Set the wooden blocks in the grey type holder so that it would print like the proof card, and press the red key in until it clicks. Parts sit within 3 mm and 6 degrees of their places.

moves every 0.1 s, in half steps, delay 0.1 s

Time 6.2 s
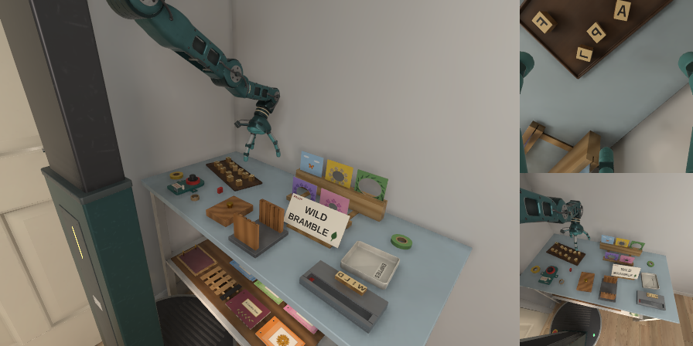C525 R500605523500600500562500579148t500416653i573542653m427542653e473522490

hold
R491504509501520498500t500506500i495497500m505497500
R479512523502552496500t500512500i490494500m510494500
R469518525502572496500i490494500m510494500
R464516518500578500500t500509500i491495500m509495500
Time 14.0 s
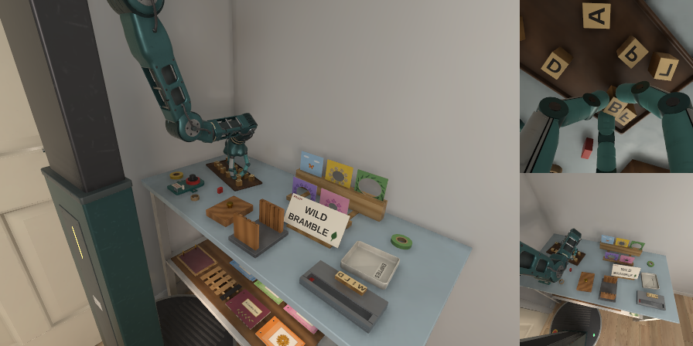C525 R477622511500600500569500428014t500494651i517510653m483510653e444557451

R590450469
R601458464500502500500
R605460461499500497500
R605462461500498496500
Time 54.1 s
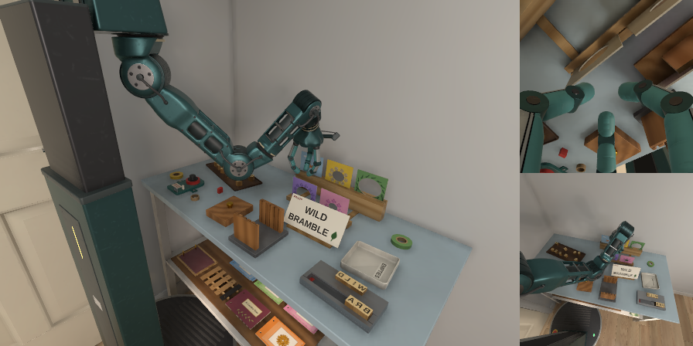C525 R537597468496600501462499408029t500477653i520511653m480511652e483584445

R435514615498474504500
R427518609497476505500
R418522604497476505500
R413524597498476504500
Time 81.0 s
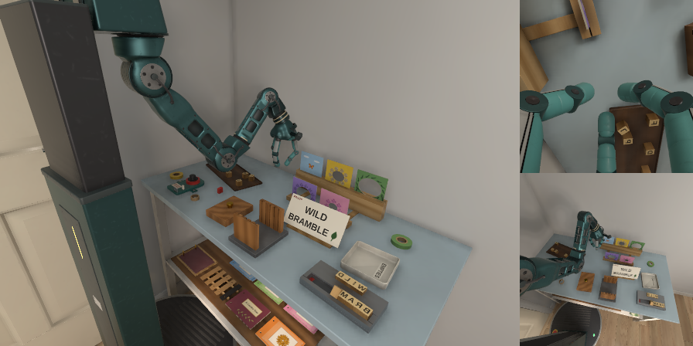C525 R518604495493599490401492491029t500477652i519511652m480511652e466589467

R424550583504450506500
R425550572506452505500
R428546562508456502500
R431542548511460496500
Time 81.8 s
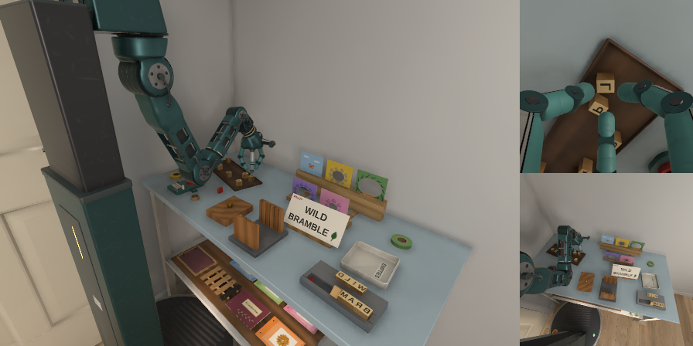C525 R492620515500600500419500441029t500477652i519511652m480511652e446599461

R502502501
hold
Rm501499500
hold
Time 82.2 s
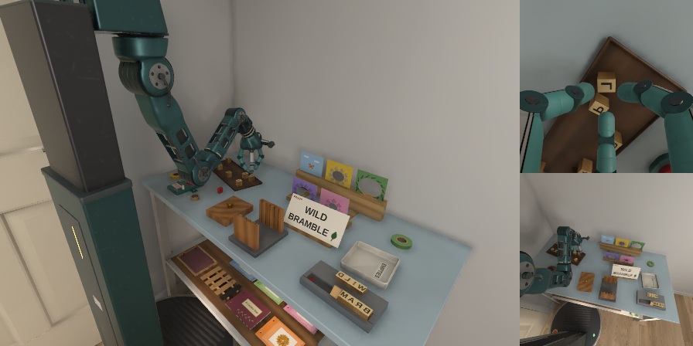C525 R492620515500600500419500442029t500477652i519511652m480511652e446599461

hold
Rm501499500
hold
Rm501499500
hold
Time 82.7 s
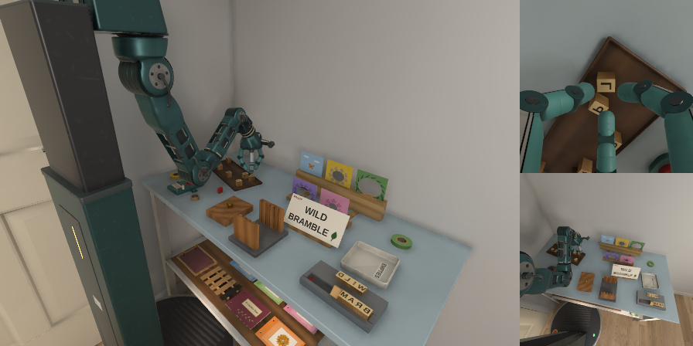C525 R492620515500600500419500442027t500477652i519511652m483510652e446599461

Rm501499500
hold
Rm501499500
hold
Rm501499500
hold
R500506500m501499500
R499516502
R499522502m501499500
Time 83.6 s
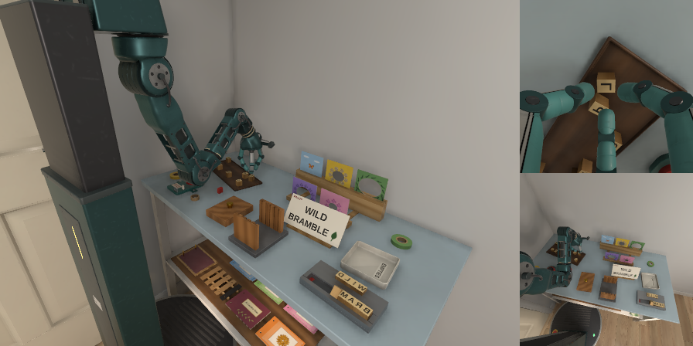C525 R492622515500600500419500442026t500477652i519511652m484509652e446599460

R502524501502500501500
R500520500m501499500
R500518500
R500516500m501499500
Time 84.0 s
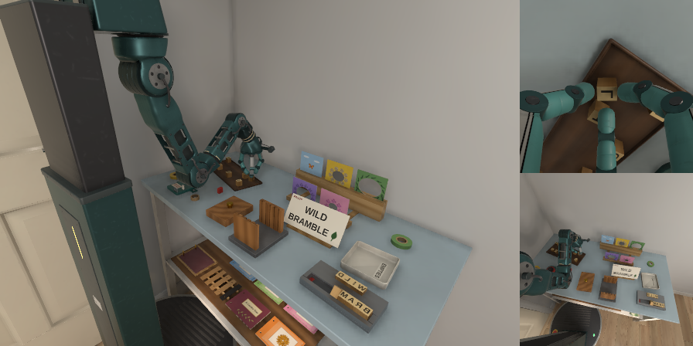C525 R492626516499600500419500442025t500477652i519511652m485509652e445600458

R500514500
R500510500m501499500
Rm501499500
hold
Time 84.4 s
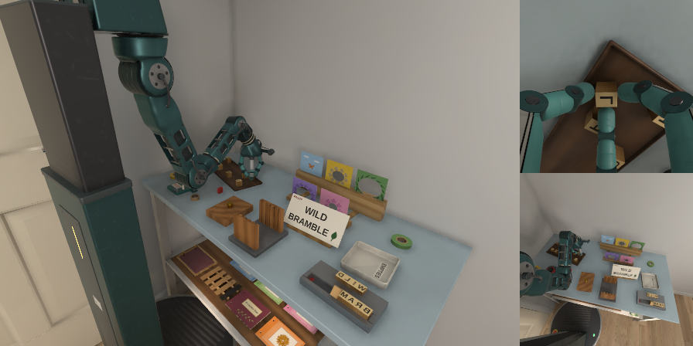C525 R492628516499600500419500442024t500477652i519511652m486508652e444601457

Rm501499500
hold
Rt500505500i496498500m504498500
hold
Rm504498500
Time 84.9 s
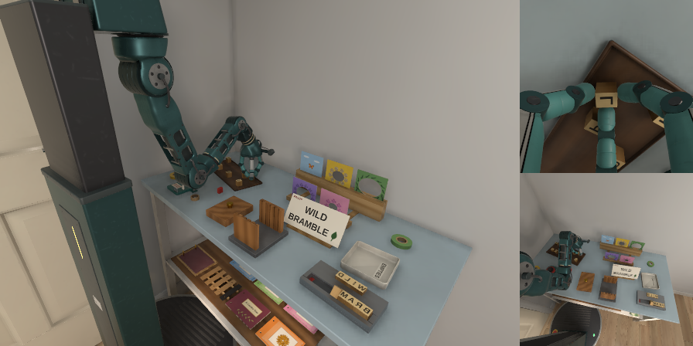C525 R492628516500600500419500442020t500479653i518510653m489507653e444601457

Rt500502499i498499499m502499499
Rt500503498i495497497m504498497
hold
R500482500
R500450500i496498499m503498499
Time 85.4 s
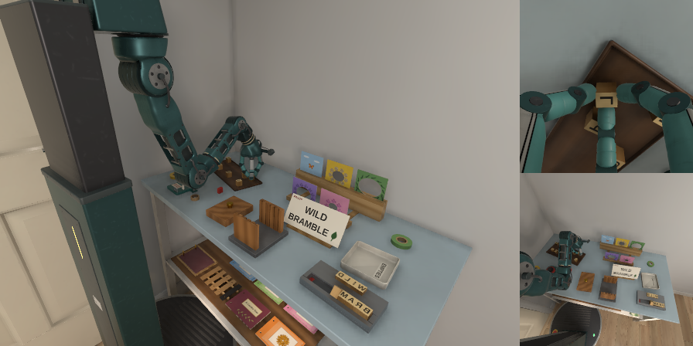C525 R492628516499600500419500442019t500479652i517510652m490506652e444600458

R523432494496508500500
R563440478487524504500
R593448462486542506500
R606450446491556504500
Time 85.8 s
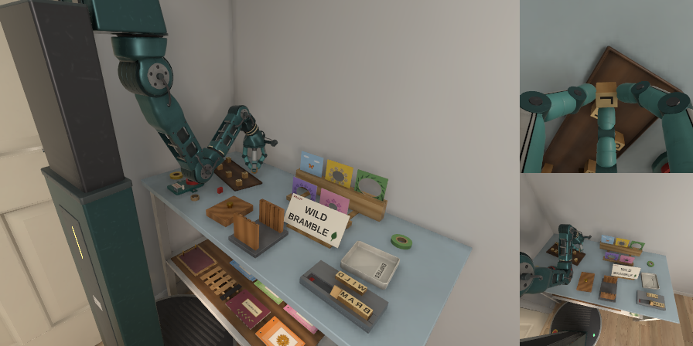C525 R500616513498600495413496452019t500479652i518510653m489506652e455595466

R604450432495564502500
R601450424496572498500
R598452422500578496500
R599458420501582494500
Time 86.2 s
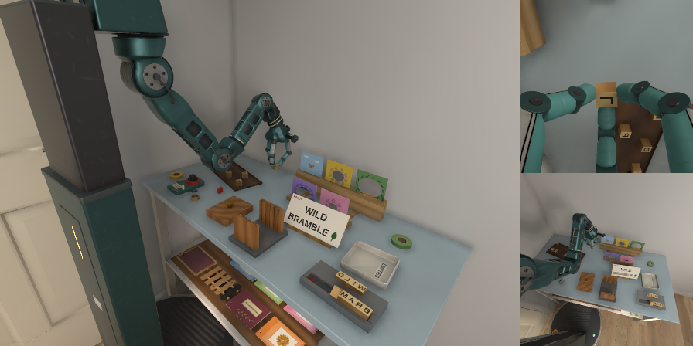C525 R522605498494600494400494498019t500480652i518510653m490506652e470586468

R599464416501586494500
R599468411500588496500
R596474408500588496500
R595480405501588494500
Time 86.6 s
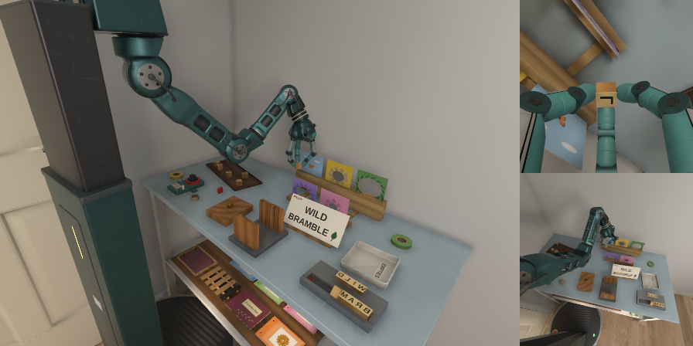C525 R545598478495600500423496564019t500480652i518510653m490506652e486575464

R594486404502590492500
R591490405505590491500
R588496406507592490500
R582500409509592487500
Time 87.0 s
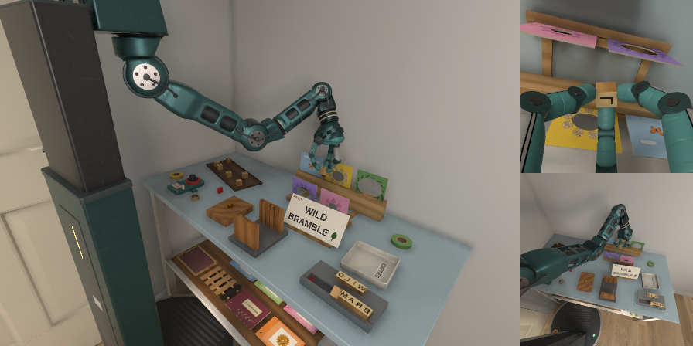C525 R565595458502600505479496598019t500480652i518510653m490506652e501559455

R569502412513592484500
R557504414514594480500
R544506417517596480500
R534508419520594479500
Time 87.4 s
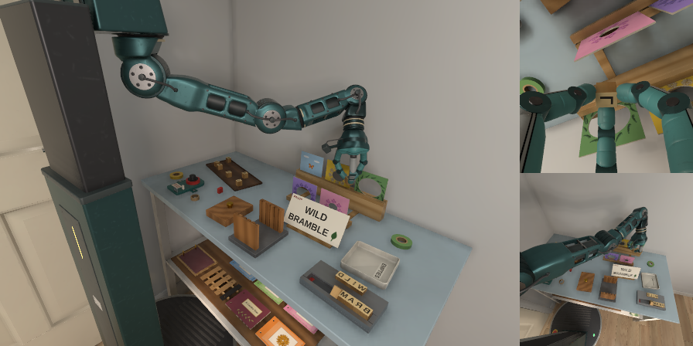C525 R578596440519598508544484589019t500480652i518510653m490506652e510543444

R527512420520594479500i496497497
R520516421521596481500
R515516422522598484500
R509514424522598484500
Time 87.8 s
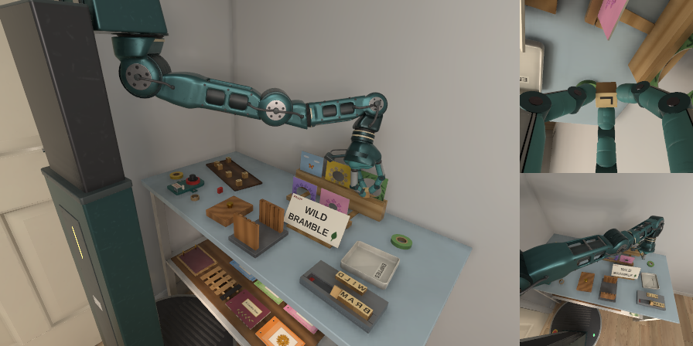C525 R583599423536593503586465537019t500480652i517510652m490506652e511537431

R501512427522596488500
R491508428523596494500
R482504433525598499500
R472508436527598505500i496497499m503498498
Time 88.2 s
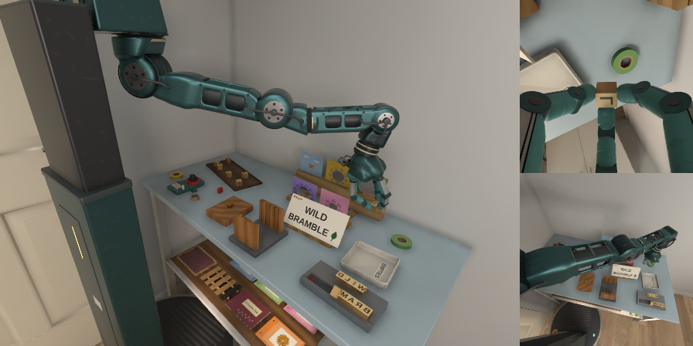C525 R583601410540591492588459476019t500480652i517510652m490506652e510539419

R464508439526596511500
R457510440524596514500
R453514442524594514500
R450518443524594514500
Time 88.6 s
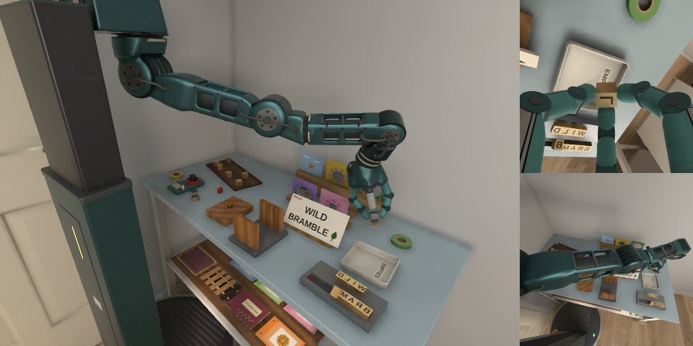C525 R573603395522597486545477414019t500480652i518510652m490506652e506543409

R450518443522596514500
R449520445519596512500
R447522446517596511500
R448522447513598509500
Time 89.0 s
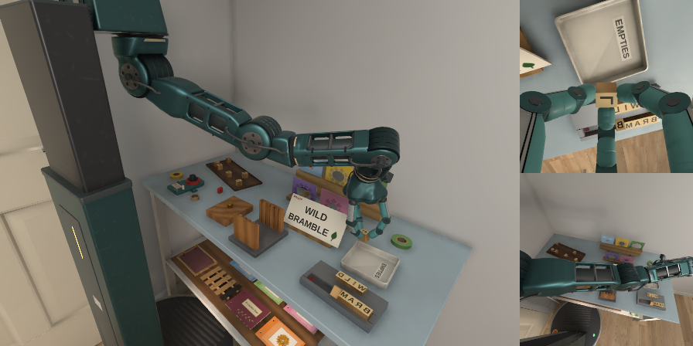C525 R562608384505600491480492402019t500480652i518510652m490506652e497556400

R448524449512598506500i496496498
R448526451510596503500i496496498
R449530454508592502500i496496498
R452532458507584499500i496496498m502499499
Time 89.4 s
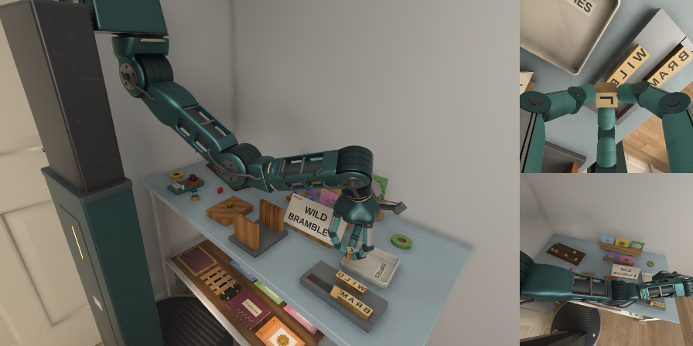C525 R553612374498600498427497432019t500480652i518510652m490506652e485571398

R453536465504572497500i496496498
R455540470499556497500i496496498
R465534480498536499500i496496498
R482518491i496496498
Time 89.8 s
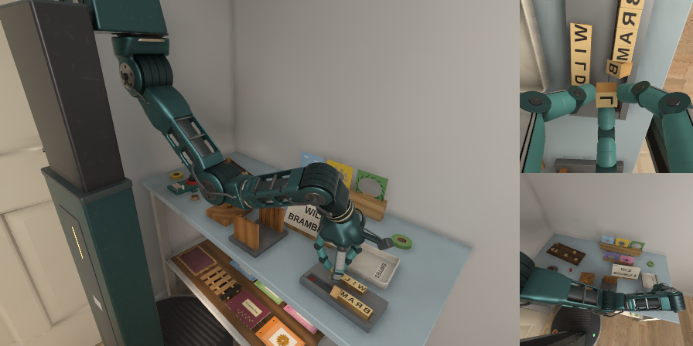C525 R542621367500600501403500475019t500480652i518510652m489506652e475582400

Ri496496498
Ri496496498
Ri496496498
R502504501498502499500i496496498
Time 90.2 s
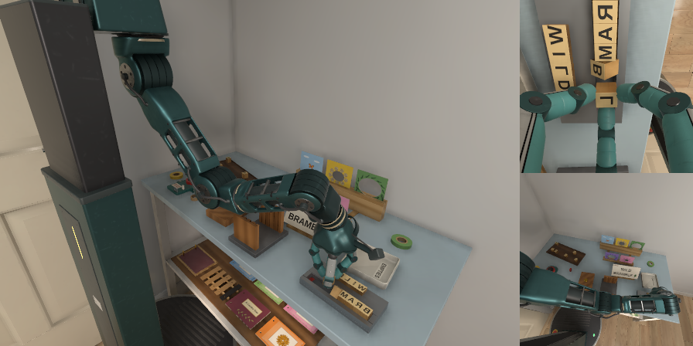C525 R542621367500600500403500476019t500480652i518510652m489506652e474583400

R503510499498504499500i496496498
R503516499500504500500i496496498
R500518500i496496498
R500518500i496496498
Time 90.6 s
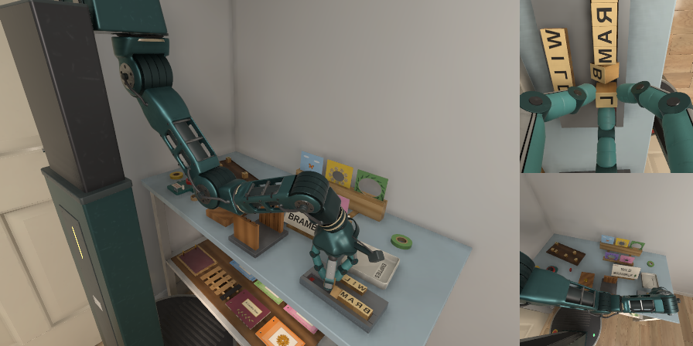C525 R542624366500600500402500479019t500480652i518510652m489506652e474583400

R501518498i496496498
R501514498i496496498
R504508497i496496498
R504504497i496496498
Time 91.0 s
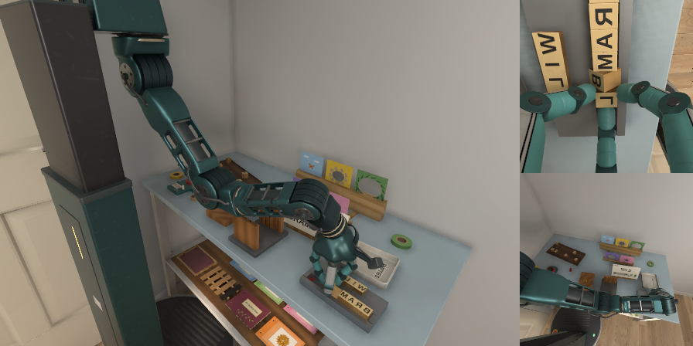C525 R543627366500600500402500479019t500480652i518510652m489506652e474583400

R504502497i496496498
Ri497496498
Ri497496498
Ri497496498
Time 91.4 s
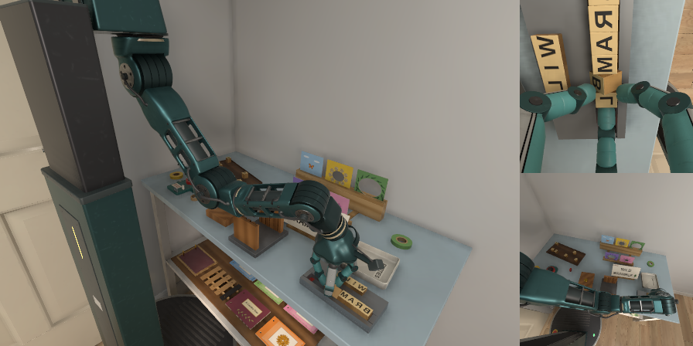C525 R543627366500600500402500479018t500480652i517510652m489506652e474583400

Ri497496498
Ri497496499
Ri497496499
Ri497496499
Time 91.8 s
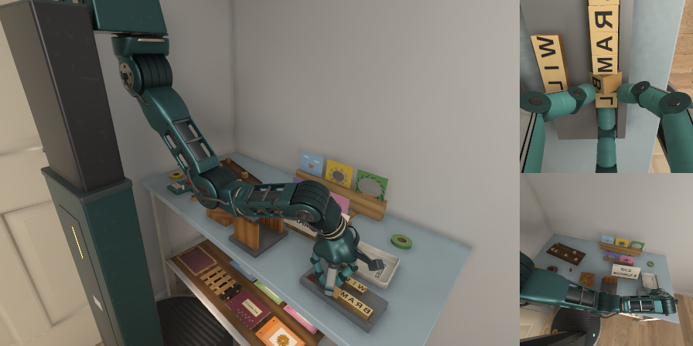C525 R543627366500600500402500479018t500480652i517510652m489506652e474583400

R499502502i497496498
R496502504i497496498
R493502510i497496498
R488500514i497496498
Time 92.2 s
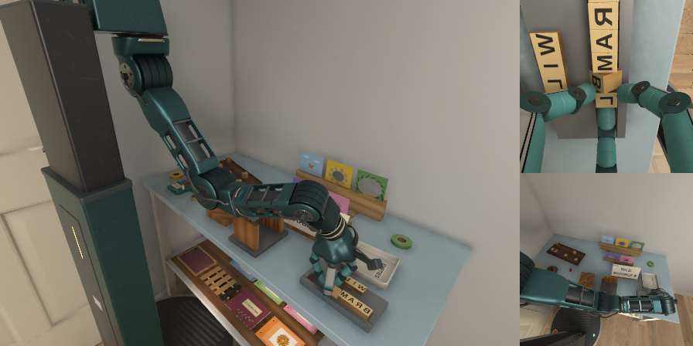C525 R542627367500600500402500479019t500480652i517510652m489506652e473584401

R485500517i496496498
R481500520i496496498
R480500521i496496498
R481500520i497496498
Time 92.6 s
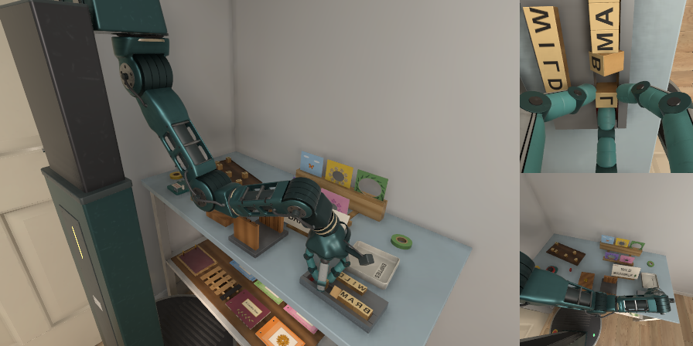C525 R538627371500600500402500479019t500480652i517510652m489506652e470588404

R483500516i497496498
R486500515i497496498
R489500512i496496498
R492500507i497496499
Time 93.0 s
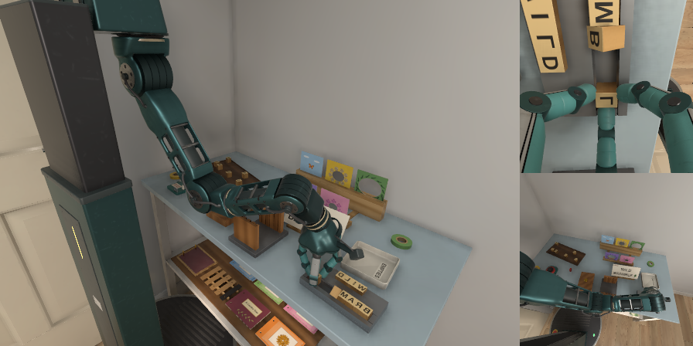C525 R535627374500600500402500478019t500480652i517510652m489506652e467590406

R496500504i497496499
Ri496496498
Ri497496498
Ri497496498
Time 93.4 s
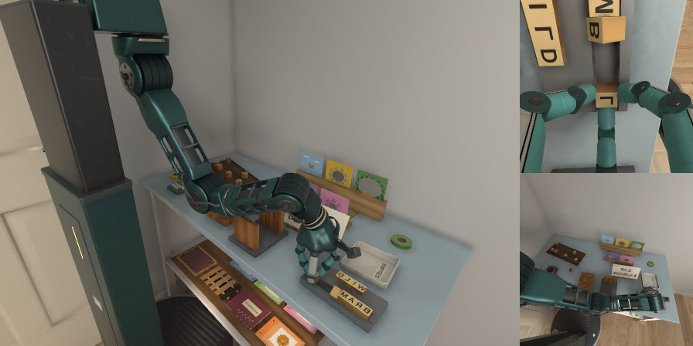C525 R535627374500600500402500479019t500480652i517510652m489506652e467591407

Ri497496498
Rt500501500i499498500m501499500
Rt500499500i501500500m499500500
hold
Rt500498500i502501500m498501500
Rt500498500i502501500m498501500
Rt500496500i504502500m496502500
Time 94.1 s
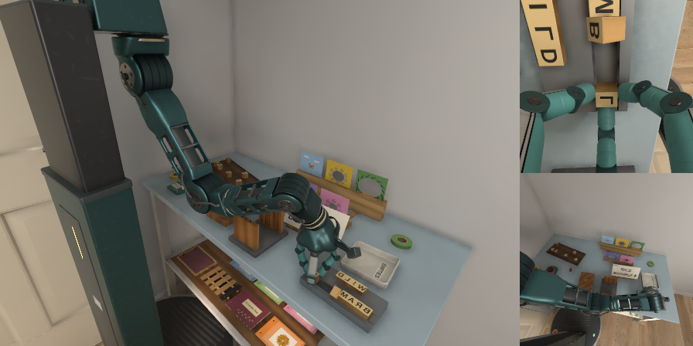C525 R535627374500600500402500479022t500478652i519511652m488507652e467591407

Rt500493500i505503500m490506500
Rt500495500
hold
Rm496502500
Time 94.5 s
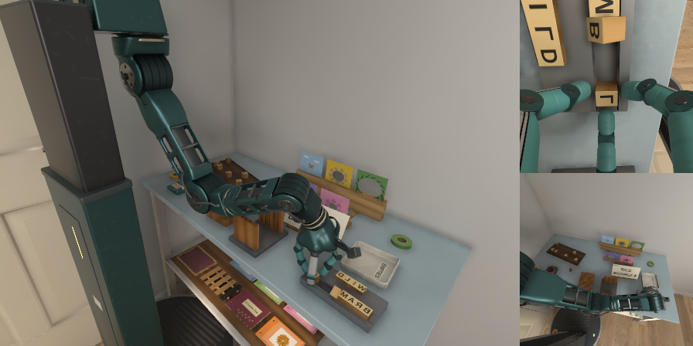C525 R535627374500600500402500479036t500472652i523514652m480512652e467591407

hold
Rt500502500i498499500m501499500
R500494500t500503499i496498499m504498499
R500486500
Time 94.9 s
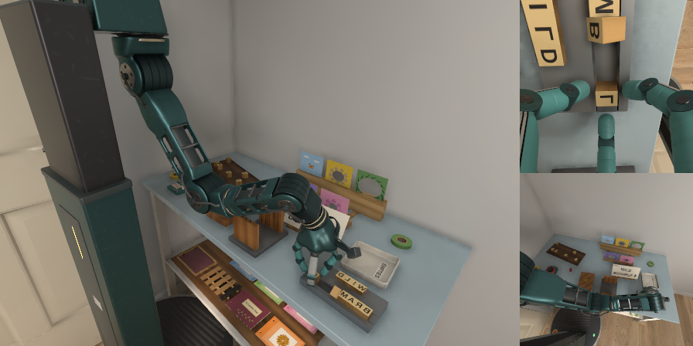C525 R535627374500600500402500479033t500474652i522513652m480512652e467591407

R500478500t500500501i500500501m498501500
R500474500t500499501i502501501m497502501
R507474490
R521478477500496500500
